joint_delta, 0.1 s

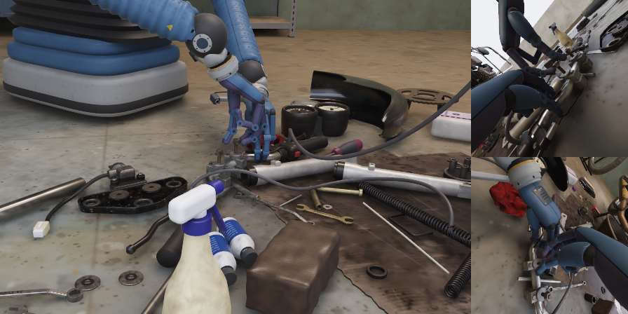R joints 58 39 -66 72 68 -38 -25, 756 -287 93, -10 -8 -99, 66 74 -13, 23, tips 15 22 145, 24 61 142, 6 61 143, -9 31 70. L joints 52 -1 -63 43 -2 1 31, 777 -216 33, 30 -32 -90, -63 64 -44, 19, tips 14 -26 144, 23 -61 143, 6 -58 142, -9 -36 58. Torso joints 74. Camera 1292 -1134 442, -50 79 -37, 84 54 3

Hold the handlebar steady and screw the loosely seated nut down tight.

R519488495460653443219499t500500500m500500500r500500500 L502501495500501502502485t499476498i498517494m500511495r500501500
